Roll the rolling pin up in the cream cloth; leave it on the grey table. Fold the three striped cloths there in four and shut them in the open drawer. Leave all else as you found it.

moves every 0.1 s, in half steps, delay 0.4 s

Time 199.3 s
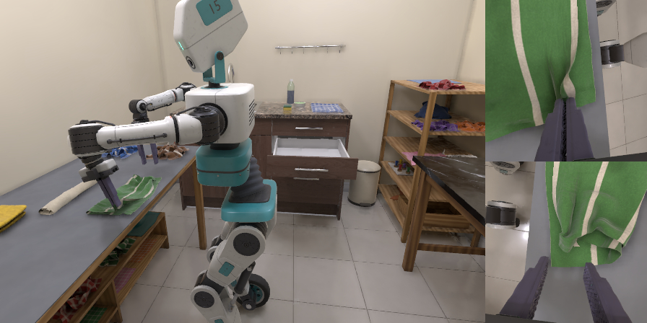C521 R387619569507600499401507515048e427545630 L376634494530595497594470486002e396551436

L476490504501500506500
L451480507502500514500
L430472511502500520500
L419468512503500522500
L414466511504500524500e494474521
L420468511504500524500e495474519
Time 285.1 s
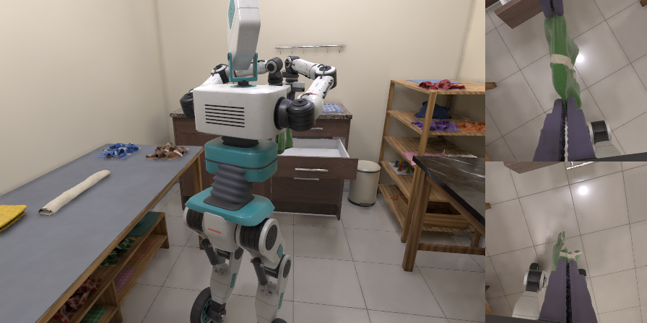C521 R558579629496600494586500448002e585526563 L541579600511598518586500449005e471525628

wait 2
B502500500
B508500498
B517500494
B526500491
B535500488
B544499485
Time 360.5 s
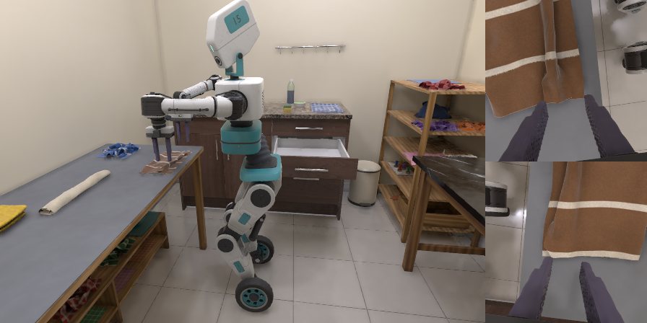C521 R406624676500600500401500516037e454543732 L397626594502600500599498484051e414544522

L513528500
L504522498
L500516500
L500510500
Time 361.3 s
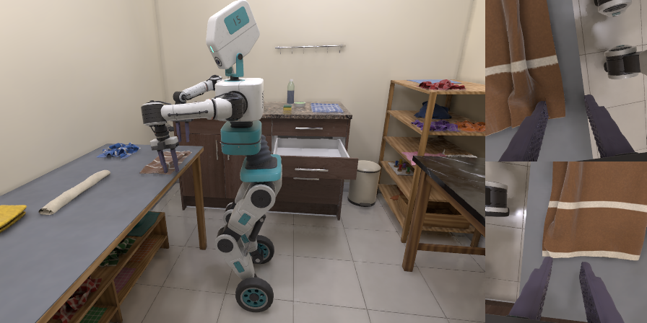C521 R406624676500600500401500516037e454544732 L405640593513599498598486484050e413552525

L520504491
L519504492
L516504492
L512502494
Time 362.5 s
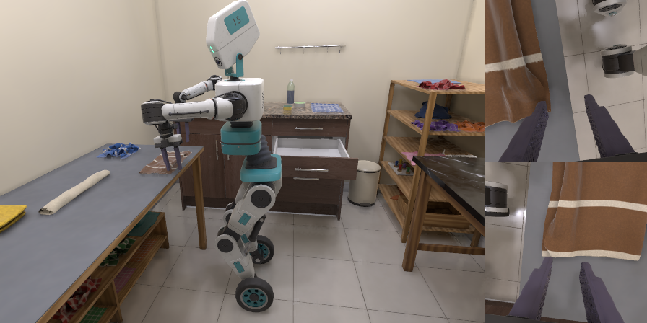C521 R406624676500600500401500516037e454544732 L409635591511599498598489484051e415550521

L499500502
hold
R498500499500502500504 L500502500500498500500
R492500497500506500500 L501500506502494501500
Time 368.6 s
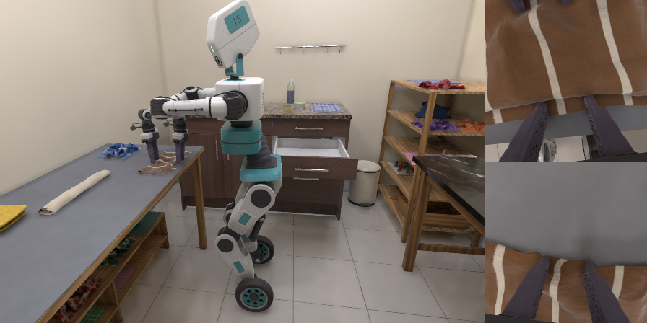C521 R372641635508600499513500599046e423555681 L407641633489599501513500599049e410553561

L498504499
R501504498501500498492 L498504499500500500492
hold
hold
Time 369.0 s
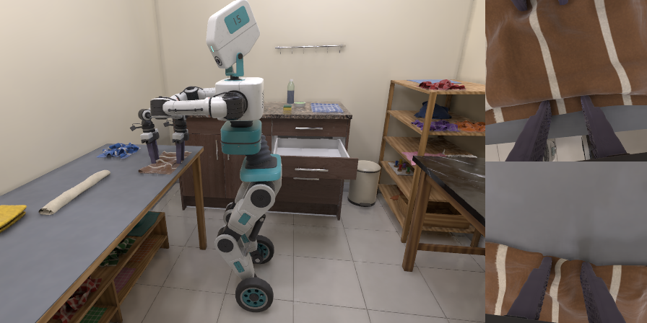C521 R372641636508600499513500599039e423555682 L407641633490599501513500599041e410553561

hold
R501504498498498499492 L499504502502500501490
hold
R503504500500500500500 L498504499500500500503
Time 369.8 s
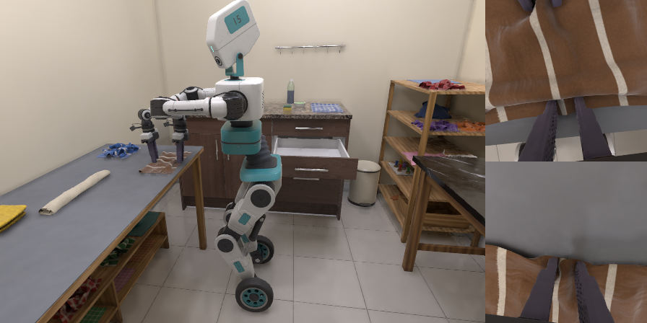C521 R372641635509600499512500599024e423555681 L407641633489599501513500599024e410553560

L498504499500500500490
hold
hold
R501504498498500499492 L500504500500500500492
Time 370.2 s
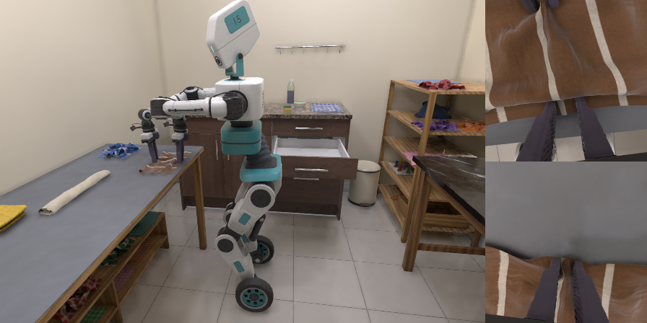C521 R372641636508600500513499599017e423555681 L407641633490599501513500599027e410553560

hold
hold
hold
hold
hold
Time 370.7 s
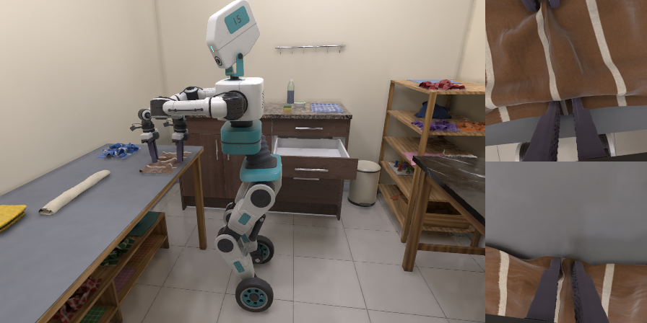C521 R372641636509600499513500599017e423555681 L407641633490599501513500599018e410553560

R501504498499500502495 L499506502500500500497
L499506502500500500497
hold
hold
R501504498498498499495
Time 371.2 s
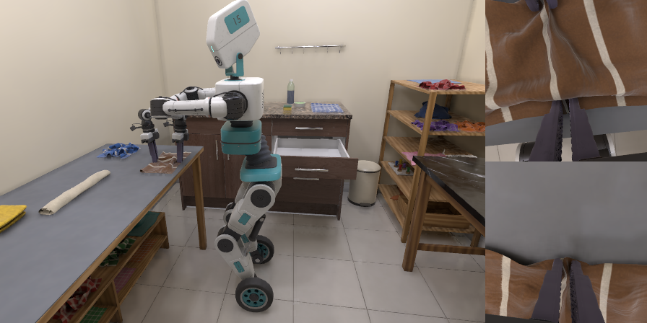C521 R372641636509600499513500599009e423555681 L407641633489599501513500599006e410553560

hold
hold
hold
hold
hold
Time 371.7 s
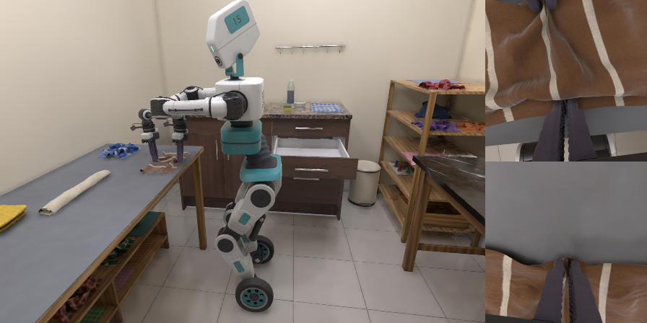C521 R372641636508600499513500599008e423555682 L407641633489599501513501599006e410553561

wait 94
R503504500
hold
L499504502
hold
hold
R501496498 L497494500e500492497
R501484498 L497482500e498482496
R501470498 L500468500502500501495
R502458501 L501456498
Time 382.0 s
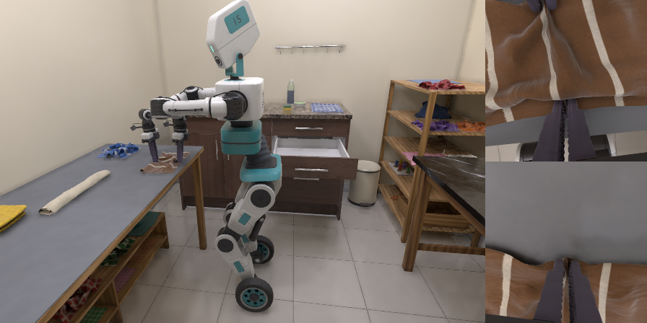C521 R372641636508600499513500599008e423555682 L407641633489599501513501599006e410553561

R500448503 L498448499500500503500
R500448503 L501448498500500503500
R500452503 L500454500500498503500
R500464503 L498464499500500503500
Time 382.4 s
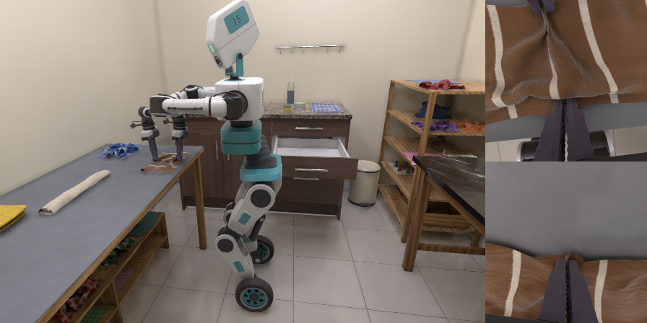C521 R372638635508600499512500599003e423553683 L407638633489599501513500599004e410550560

R500480500501500498500 L500480500
R500494500
hold
hold
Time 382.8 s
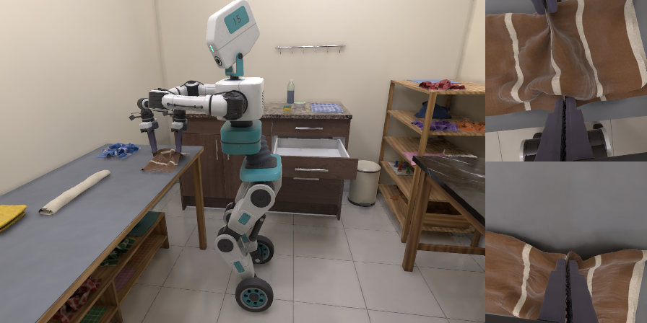C521 R372626636508600499512500599003e423547685 L406626633487599502512500599002e410544558

hold
R501484498 L501484498
R504466498 L504466498
R506452499 L507452498e504466495
R507444501500502500500 L508444496499500502500
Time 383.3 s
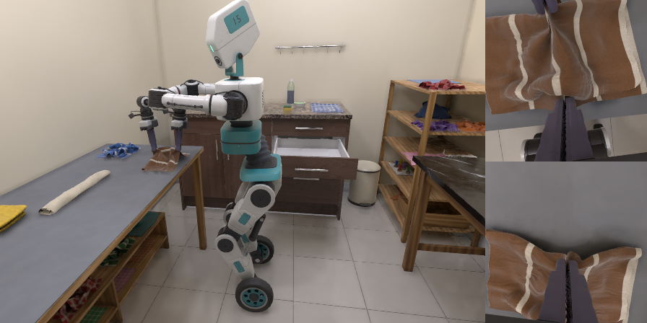C521 R372624636509600499512500599003e423546684 L406624633486599502513500599002e410543558

R507434501 L508436496
R508430499 L511430496
R507426501 L511426496499500502500
R507424501 L511424496500502503500
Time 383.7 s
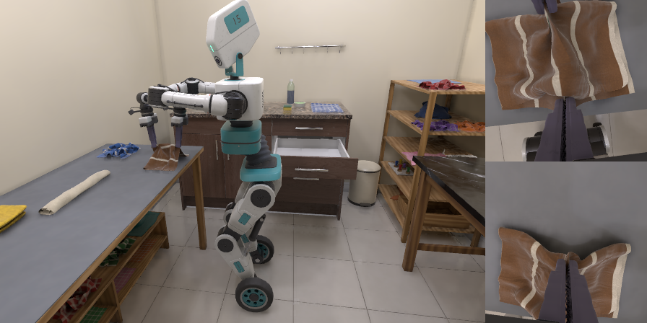C521 R373618636509600499512500599003e424543685 L407618633486599502513499599002e410539557

R508426499 L511426496
R508430499500502500500 L509428495
R506436499 L510436497e514462498
R504442501 L508444499499500502500
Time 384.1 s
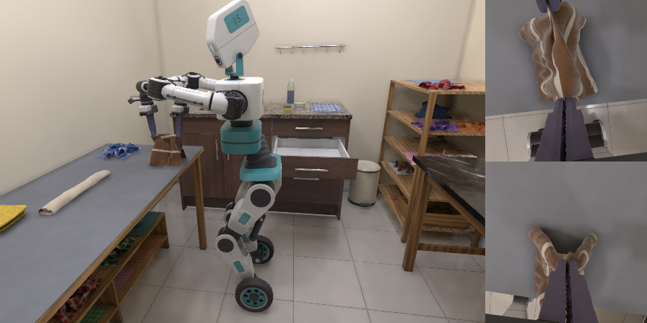C521 R375603636509600499513500599003e425535686 L409602632485599502513500599002e412531556

R506454499 L507454498
R503466500 L506464499
R500482500 L503482500
hold
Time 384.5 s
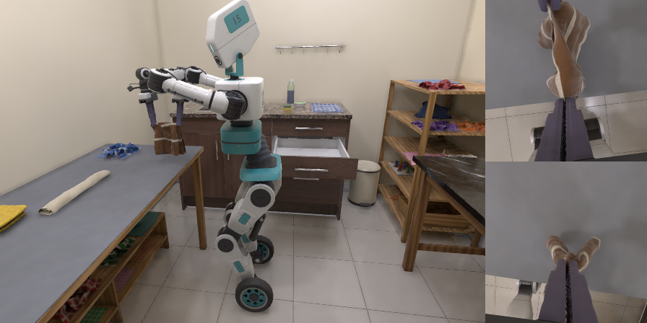C521 R376587636509600498514500599003e427528686 L411587631484599503514500599002e414523555

hold
L501500498
hold
hold
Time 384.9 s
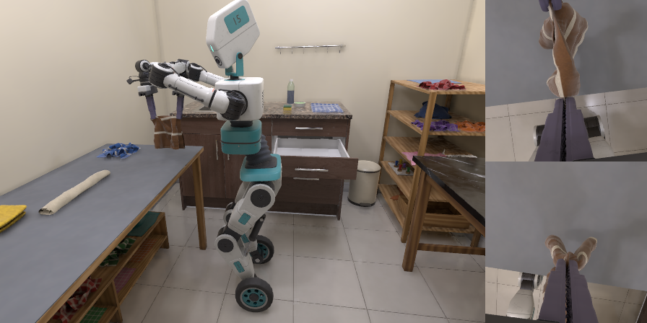C521 R377579636509600498514500599003e428524685 L412579631483598502514500599002e416519555

hold
hold
hold
hold
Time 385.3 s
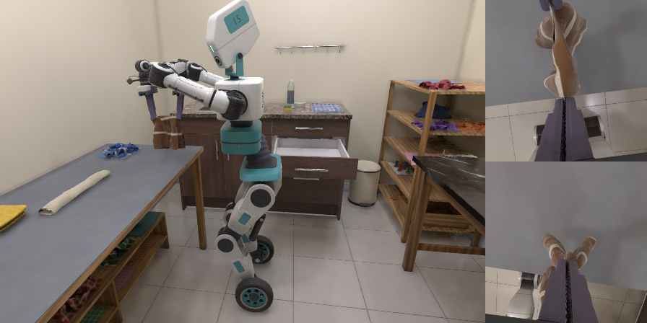C521 R377579636509600499514500599003e428524684 L412579631483598502514500599002e416519555

hold
hold
hold
hold
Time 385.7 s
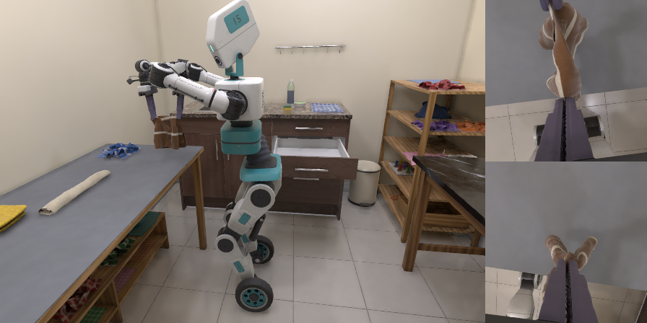C521 R377579636509600499514500599003e428524684 L412579631483598502514500599002e416519555

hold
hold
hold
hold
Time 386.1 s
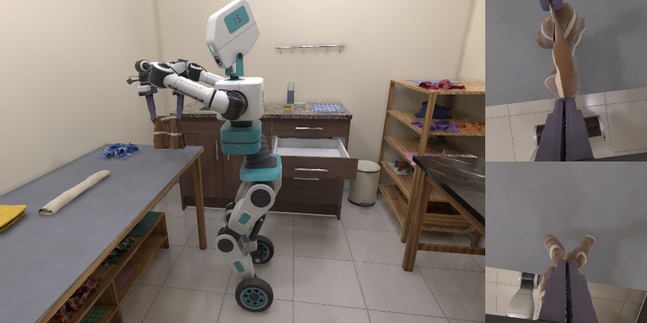C521 R377579636509600499514500599003e428524684 L412579631483598502514500599002e416519555

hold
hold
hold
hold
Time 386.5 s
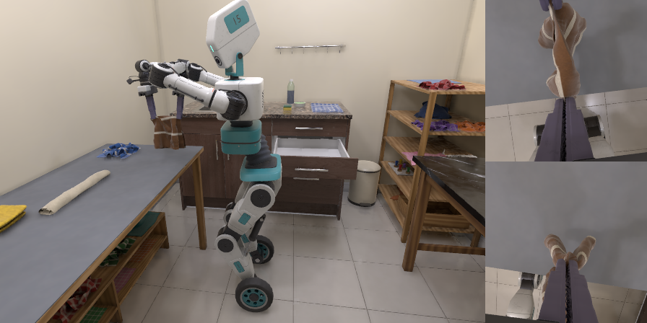C521 R377579636509600499514500599003e428524684 L412579631483598502514500599002e416519555

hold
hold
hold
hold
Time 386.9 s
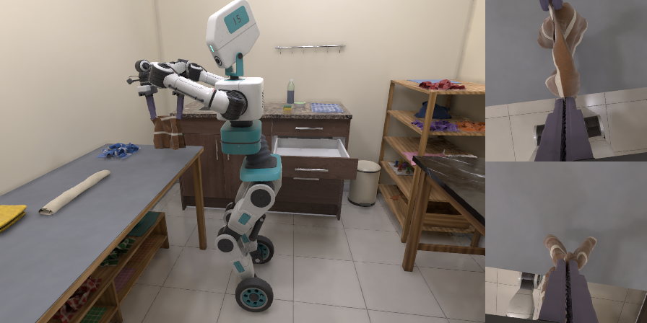C521 R377579636509600499514500599003e428524684 L412579631483598502514500599002e416519555

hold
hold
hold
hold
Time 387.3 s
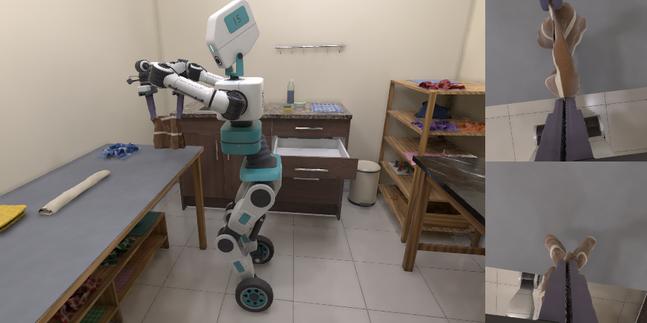C521 R377579636509600499514500599003e428524684 L412579631483598502514500599002e416519555

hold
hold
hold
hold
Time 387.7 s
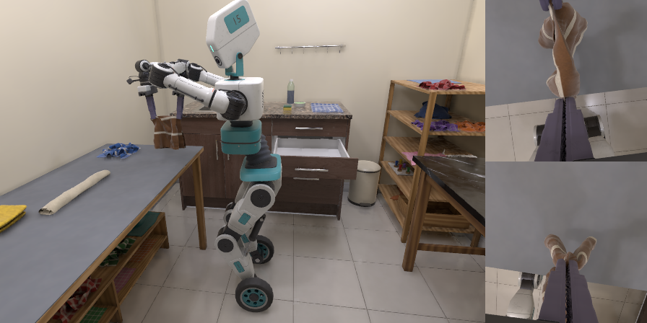C521 R377579636509600499514500599003e428524684 L412579631483598502514500599002e416519555

B500500498
B500500494
B500500488
B500500482
B500500477
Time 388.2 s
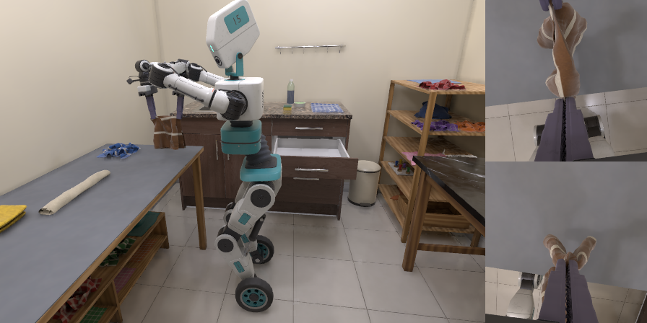C521 R377579636509600499514500599003e428524684 L412579631483598502514500599002e416519555

L502500501500502500500 B500500471
B500500466
R500500503 B500500461
L502500501 B500500456
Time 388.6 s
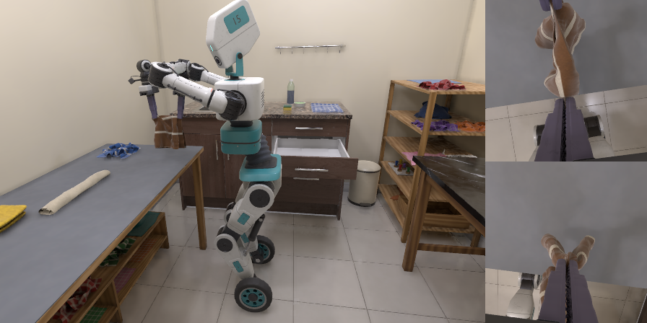C521 R378579639509600498517500599003e431524687 L413579633483598503516500599002e414519558

B500500451
B500500446
B500500442
B500500438
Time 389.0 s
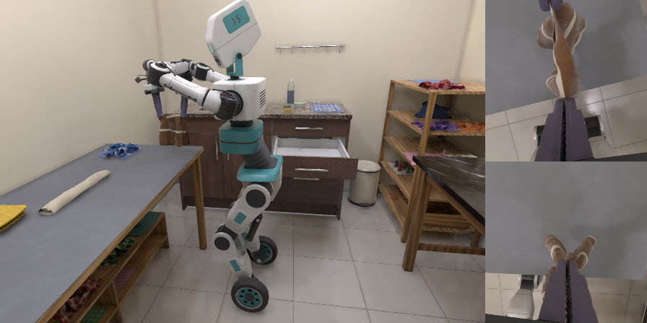C521 R382579653509600497527500596003e439524694 L416579643483598505528500596002e410519567

B500500435
B500500431
R502498501 L502500501 B500500428
B500500425
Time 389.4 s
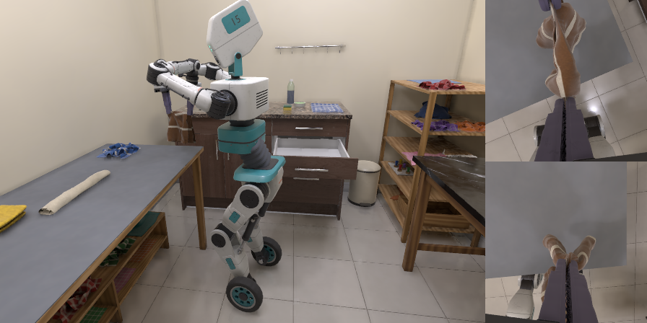C521 R391579672508600496543500590003e454524704 L423579657484598507543500590002e404519583

B500500422
B500500420
R500500500501502498500 B500500418
B500500417
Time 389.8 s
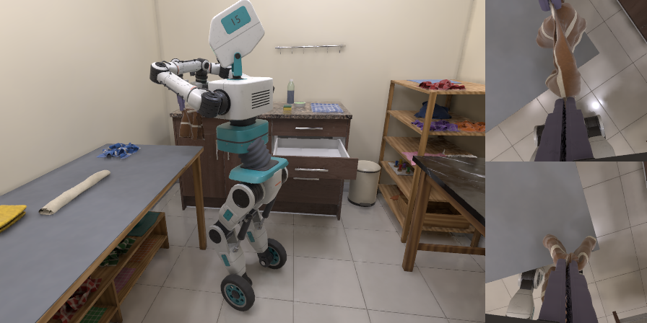C521 R407579695507600494560500580003e475524713 L435579673486598510561500579002e402519605

B500500416
B500500416
B500500415
B500500415
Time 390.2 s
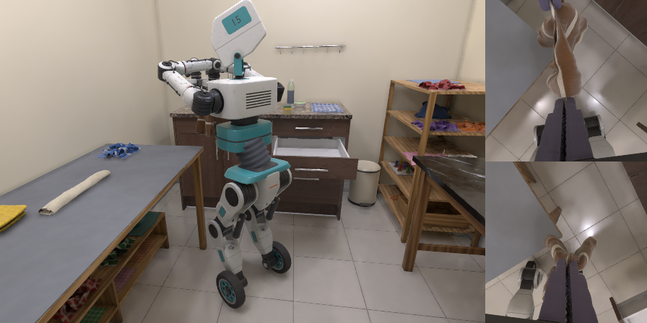C521 R431579716506600493578500562003e502524717 L453579688489598513578500562002e404519631

B500500416
B500500417
B500500418
B500500419
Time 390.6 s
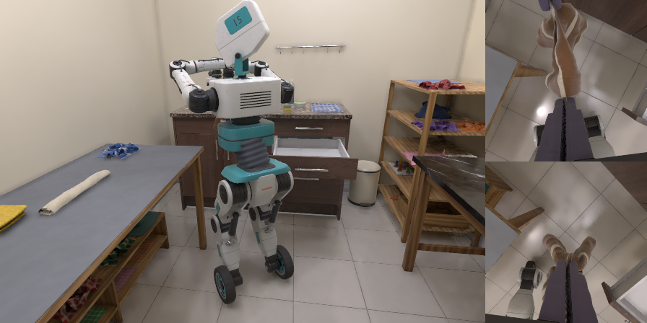C521 R462579732504600492592500540003e529524714 L476579699493598516592500540002e413519656

B500500421
B500500424
B500500427
B500500430
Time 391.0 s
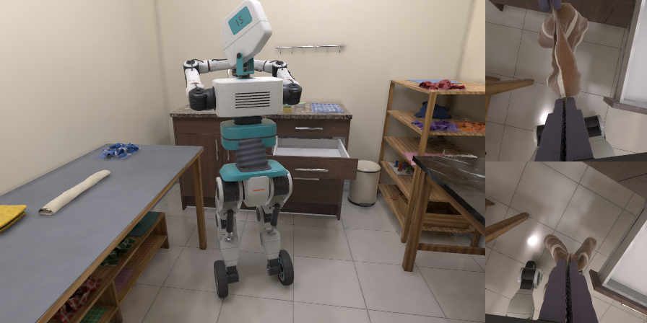C521 R494579739502600491599500515003e556524705 L500579704497598517599500515002e428519678

B500500433
B500500436
R499500502 B500500440
B500500445
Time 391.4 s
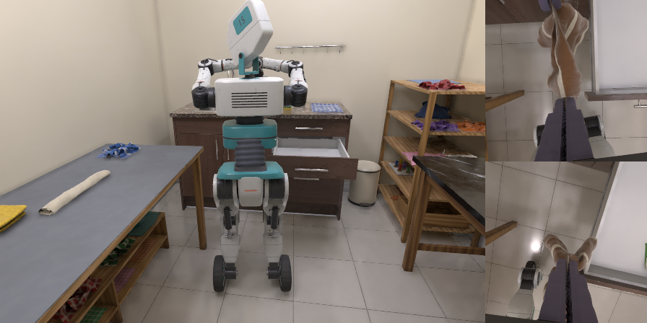C521 R522579738500600491600500494003e577524690 L520579703500598517600501495002e447519694

B500500450
B500500454
B500500459
B500500464
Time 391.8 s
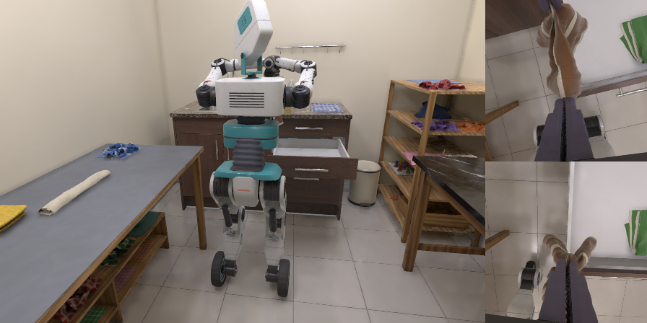C521 R550579731498600491596500472003e592524675 L541579697504598517596501473002e465519704

L497498500 B500500469
R499500502 B500500475
B500500480
R499500502501498498500 B500500486
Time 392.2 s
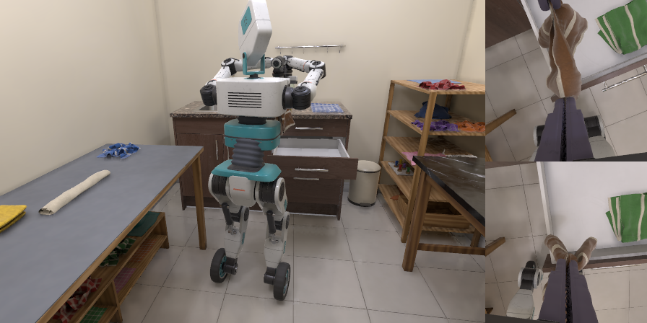C521 R567579724496600491591500459003e600524662 L553579691507598516591500459002e479519709

R499500502 B500500492
hold
L499500502
hold
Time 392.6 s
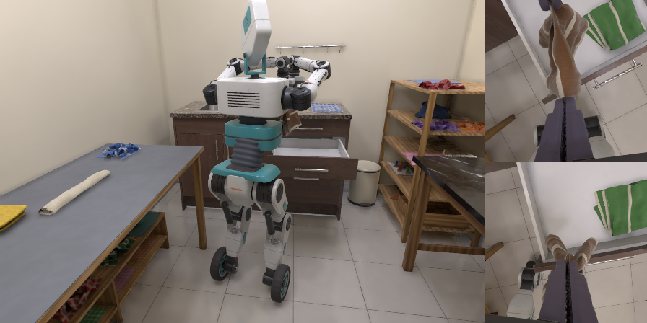C521 R576579718496600492587500451003e604524654 L559579687508598515588500452002e487519710

hold
hold
hold
hold
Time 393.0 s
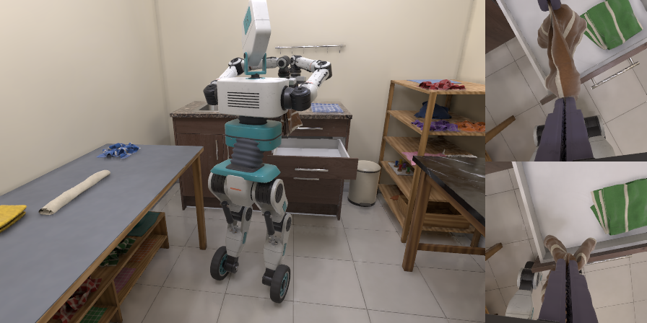C521 R578579718496600492587499451003e604524653 L560579687508598515587500451002e488519711

hold
hold
R500500500
hold
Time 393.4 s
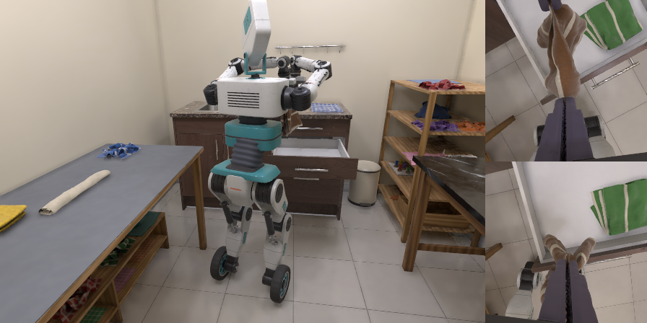C521 R578579718496600492587499451003e604524653 L560579687508598515587500451002e488519711

hold
hold
hold
hold
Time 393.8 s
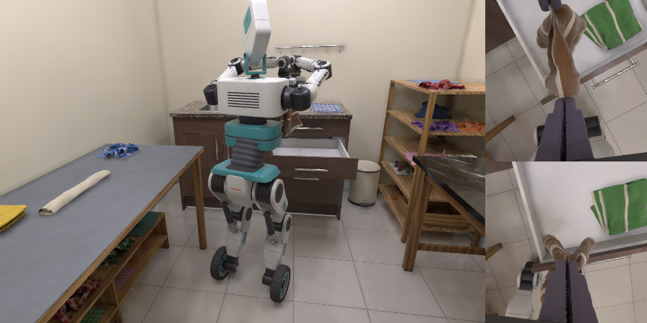C521 R578579718496600492587499451003e604524653 L560579687508598515587500451002e488519711

R502502501500502500500 L500502503500502500500
R510516513503510502500 L499516520500510503500
R517530526505518504500 L497530539503518505500
R522536530503522505500 L498536547503520505500
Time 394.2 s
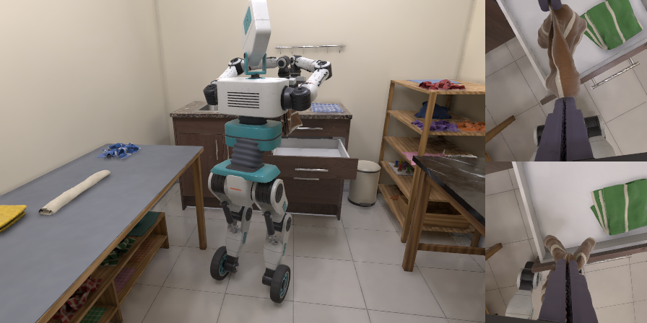C521 R578579718496600492587499451003e604524653 L560579687508598515587500451002e488519711

R519536531505524507500 L498536547503522505500
R520536529506524505500 L497534546505522507500
R520534529508522503500 L498536547505522507500
R520536529508522503500 L500536548505522507500
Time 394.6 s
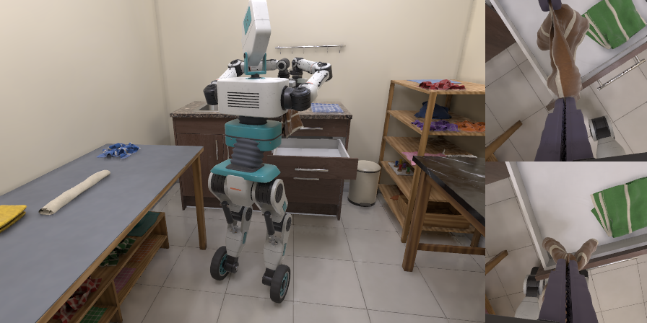C521 R580584721494600495582502443003e605526653 L560583692507598516582503443002e487522712

R520536529508524503500 L500536548506522505500
R519536528506524505500 L500534548505522504500
R517534526508522503500 L500534548505522504500
R516534528508522503500 L499536550506522505500e492514507
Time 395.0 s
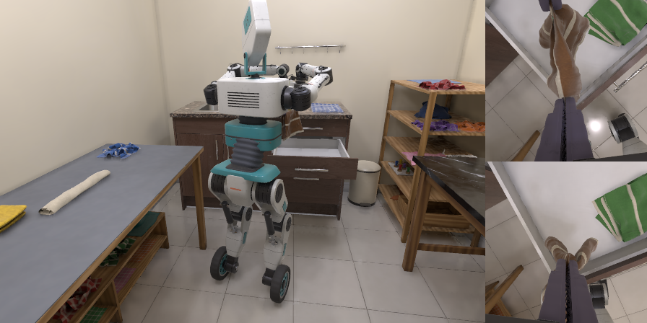C521 R585591728489599501571508430003e607531654 L560591703505598517571508430002e485527715

R516534528508522503500 L502536550506522505500e493512505
R517536526508522503500 L502534550506522505500
R517536526507522501500 L503534548508522503500
R516536525507522501500 L503536551506522502500
